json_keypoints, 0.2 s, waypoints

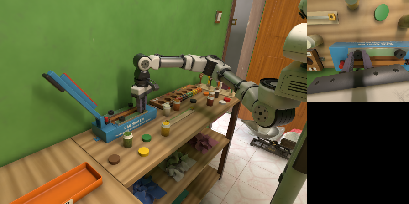R 729 183 85, 1 -1 -100, -21 98 -2, 25. Base. Camera 149 743 495, 61 -67 -42, -73 -68 4
{"arm": {"points": [727.6, 184.6, 204.6, 733.7, 161.1, 85.0, 724.1, 205.1, 84.3]}, "base": [0.0, 0.0, 0.000]}

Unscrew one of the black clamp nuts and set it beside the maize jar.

{"arm": {"points": [728.3, 184.3, 204.4, 742.7, 167.8, 84.7, 715.8, 198.4, 84.1]}, "base": [-0.3, -0.3, 0.000]}
